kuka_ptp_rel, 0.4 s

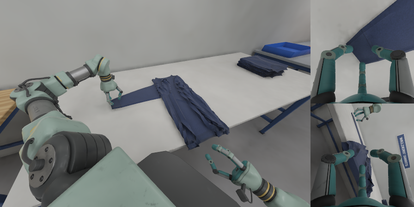R joints 32 49 -59 121 -50 26 138, 377 -11 48, 12 99 0, 76 -10 64, 45, tips 0 -31 147, 26 15 146, -27 15 146. L joints 123 99 -117 100 -135 120 -59, 301 602 34, -1 0 -100, 94 -35 -1, 53, tips 0 35 147, 30 -17 146, -30 -17 146. Torso joints 263. Base. Head 41 43. Camera 86 56 484, 55 47 -68, 65 -76 0

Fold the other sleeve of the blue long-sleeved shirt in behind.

R: GRIP(45.9)
L: PTP_REL {A1 -0.13, A2 -0.10, A3 -0.32, A4 0.04, A5 0.40, A6 -0.61, A7 0.34}
